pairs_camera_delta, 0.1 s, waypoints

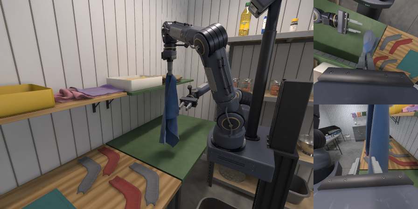R 167 23 935, -49 43 -75, -86 -14 49, 34. L 75 -178 845, 3 94 34, -34 33 -88, 5. Base. Camera 585, 1 -96 -27

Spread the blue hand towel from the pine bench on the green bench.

R: position x=-13 y=+12 z=-37 rotation rx=+3.9 ry=+7.3 rz=-0.7 grip=-3 | L: position x=+0 y=+0 z=+0 rotation rx=+0.1 ry=-0.3 rz=+0.0 grip=-5 | base forward=+0 left=+0 turn_left=+0.0
